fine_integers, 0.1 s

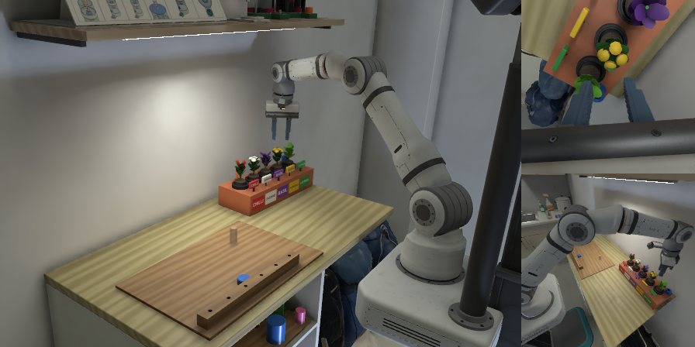R 694 -259 195, 5 -6 -100, 80 60 0, 34. Base. Camera -215 1119 665, 55 -76 -35, -80 -59 3
69376,-25884,19511,13703,27502,-466,3444,0,0,0

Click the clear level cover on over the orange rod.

67450,-20352,19369,12159,28285,-260,3444,-4,2,0
